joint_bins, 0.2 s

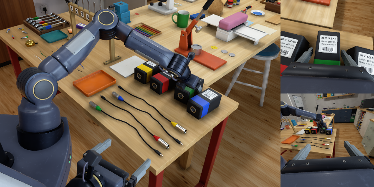R joints 9 5 -4 138 88 54 30, 385 -89 221, 50 84 -22, 86 -51 1, 110. L joints 40 54 45 78 78 -62 89, 632 450 44, 37 49 -79, 79 -61 0, 91. Torso joints 416. Camera 419 -531 761, -1 79 -62, 100 3 3

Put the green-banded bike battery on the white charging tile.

128 128 128 128 128 128 128 255 128 129 129 128 128 127 128 211 128
